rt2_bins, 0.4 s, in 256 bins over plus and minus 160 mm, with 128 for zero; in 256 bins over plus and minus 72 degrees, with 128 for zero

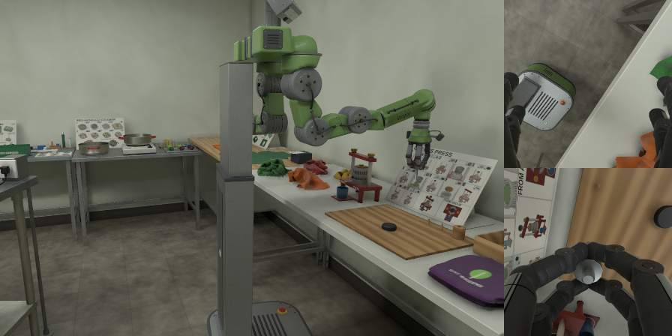R 597 -156 229, 0 -1 -100, -89 -45 0, 0, tips 19 -6 146, 18 6 146, -18 7 145, -18 -5 146. L 5 618 201, 0 0 -100, 81 59 0, 126, tips 18 74 147, 18 -74 147, -18 -74 147, -18 74 147. Base. Camera -349 -1427 530, 20 96 -22, 98 -21 1

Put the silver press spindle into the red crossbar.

0 114 211 156 128 128 189 255 128 128 128 128 128 128 128 128 128 128 128 128 128 128 128 128 128 128 0 128 128 128 128 128 128 128 128 128 128 128 128 128 128 128
